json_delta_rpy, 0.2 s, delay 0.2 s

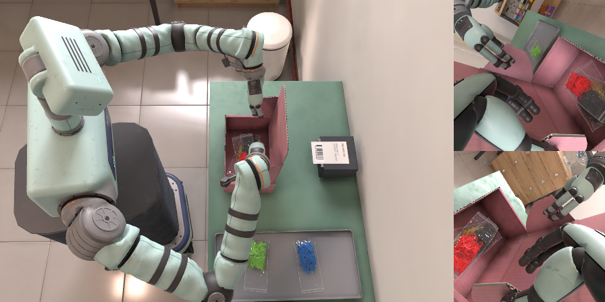R 491 -95 199, 24 -5 -97, 25 97 1, 36, tips 13 3 104, 17 52 106, 4 52 105. L 524 70 199, 24 -5 -97, 15 99 -1, 39, tips 13 -2 104, 18 -53 105, 3 -53 105. Camera 323 -424 1152, 8 37 -93, 98 -19 1

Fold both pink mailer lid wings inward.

{"right": {"position": {"x": -0.6, "y": -1.7, "z": 0.6}, "grip": 0.33, "index": {"index_x": 0.0, "index_y": -3.6, "index_z": 0.1}, "middle": {"middle_x": 0.0, "middle_y": -3.5, "middle_z": 0.1}}, "left": {"position": {"x": 0.4, "y": 1.8, "z": 0.6}, "rotation": {"roll": 0.0, "pitch": 0.0, "yaw": -0.2}, "grip": 0.38, "index": {"index_x": 0.0, "index_y": 3.3, "index_z": 0.1}, "middle": {"middle_x": 0.0, "middle_y": 3.0, "middle_z": 0.1}}}
